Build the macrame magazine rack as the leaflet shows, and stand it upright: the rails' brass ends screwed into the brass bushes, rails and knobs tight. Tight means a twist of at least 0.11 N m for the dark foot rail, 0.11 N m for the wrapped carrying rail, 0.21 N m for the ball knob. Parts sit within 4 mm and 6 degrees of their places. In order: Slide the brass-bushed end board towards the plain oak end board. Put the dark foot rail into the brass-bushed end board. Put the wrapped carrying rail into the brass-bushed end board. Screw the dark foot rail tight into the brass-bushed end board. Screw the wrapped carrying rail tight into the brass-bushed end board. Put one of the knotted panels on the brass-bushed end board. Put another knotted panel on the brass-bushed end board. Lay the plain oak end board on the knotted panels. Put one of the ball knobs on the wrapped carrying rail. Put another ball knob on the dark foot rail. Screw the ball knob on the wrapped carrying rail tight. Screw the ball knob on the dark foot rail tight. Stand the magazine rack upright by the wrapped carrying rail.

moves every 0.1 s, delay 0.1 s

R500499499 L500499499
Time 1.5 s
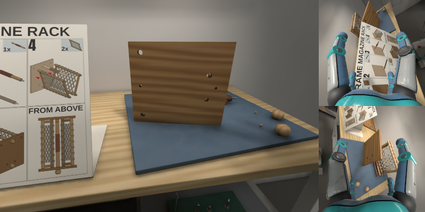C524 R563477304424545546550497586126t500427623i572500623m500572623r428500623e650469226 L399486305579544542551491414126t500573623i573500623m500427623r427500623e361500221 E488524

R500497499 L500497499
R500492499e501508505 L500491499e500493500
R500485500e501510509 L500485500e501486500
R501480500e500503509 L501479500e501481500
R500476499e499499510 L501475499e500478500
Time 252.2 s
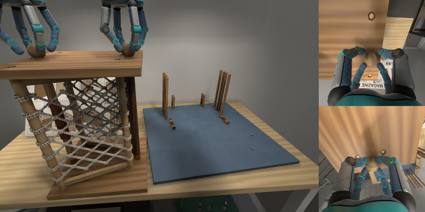C527 R482508342500600500586500551025t500482622i518500623m500520623r480500623e549457312 L435510338500600499437499422041t500527623i527500623m500473623r473500623e411450269 E483527

R501499499500543500500e502496499 L501498499
R501499499500521500500
hold
hold
R500499498500499500500t500510496i484501492m500484493r516501492 Lt500496500i497500500m500504500r504500500
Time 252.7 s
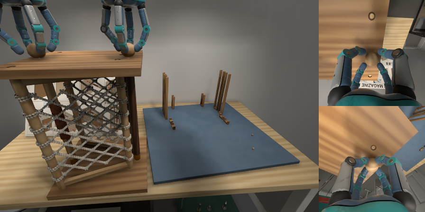C527 R482508342500600500600500493025t500482622i518500623m500520623r480500623e549456312 L435510338500600499437499422041t500527623i527500623m500473623r473500623e411450269 E483527

R500499498500497500500t500503499i494500498m500494498r506500498 L501498498i496500500m500505500
R501499498500492500500t500499500i501500500m500501500r499500500 Lt500496500i496500500m500505500r504500500
R501499498500485500500t500498500i502500500m500502500r498500500 Lt500496500i496500500m500505500r504500500
R500499499500469500500t500497500i503500500m500503500r497500500 Lt500496500i496500500m500505500r504500500
R500499499500454501500t500497500i503500500m500504500r496500500 Lt500496500i496500500m500505500r504500500
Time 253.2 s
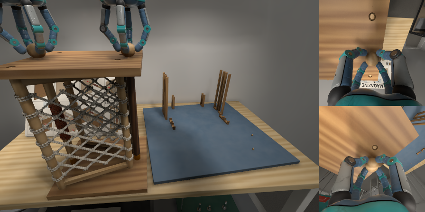C527 R482508342500600500600500505029t500480623i521500623m500522623r479500623e549456312 L435510337500600499437499422031t500522623i523500623m500478623r477500623e411450269 E483527

R500499499500447501500t500494500i506500500m500505500r495500500 Li496500500m500501500r499500500
R501498499500446500500m500503500e500502500 Lt500501500i495500500m500500499r499500500
R500498499500446500500m500502500 Lt500497499i497500499m500506498r505500498
R500498499500446501500 L500499499500504500500t500491496i490500495m500515494r514500494
R500499499500446501500 L500499499500523500500t500488495i486500493m500518492r518500492
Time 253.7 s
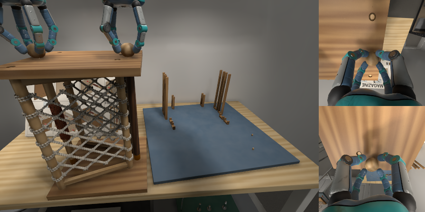C527 R482508342500600500554500584040t500473623i527500623m500527623r473500623e548458313 L435509337500600499437499422029t500521623i519500623m500479623r477500623e411450269 E483527

R501498499501446500500e501500500 L501499499500544500500
R500499499501446500500 L500499499500553500500r516500493
R500498499500446501500 L501499499500555500500
R501499499500446500500 L501499499500556500500t500489495i486500493m500517492r516500493
R501499499500445500500e499500500 L501499499500557499500
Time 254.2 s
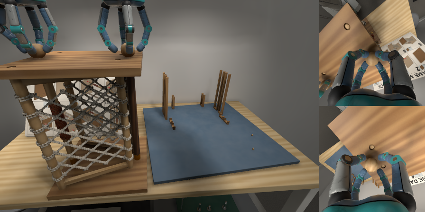C527 R482508342500600500458500591041t500473623i527500623m500527623r473500623e549459313 L435510338499600499401499485025t500519623i518500623m500481623r479500623e410452270 E483527

R500499498500446500500 L501499499500556499500t500487494i484500492m499519491r518500492
R500498499500446500500 L501499499500555500500t500486493i482500490m499521489r520500490
R501499499500446500500 L502499499500556500500t500485493i481500490m499522489r521500490
R501498499500446501500 L502499499500556500500m499521489
R501498499500446501500e502498500 L502499498500556500500m499521489
